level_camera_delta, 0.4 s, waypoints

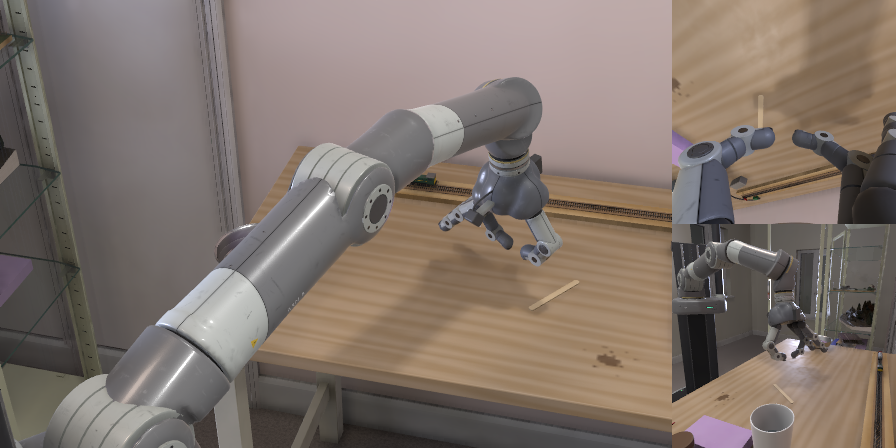R 250 1043 1448, 13 98 12, -68 0 74, 20, tips 0 -23 158, 30 124 157, 0 20 160, -30 125 157. Camera 1131, -2 56 83, 100 4 0

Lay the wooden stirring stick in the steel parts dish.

R534527492502505498499t500500500i500500500m500500500r500500500
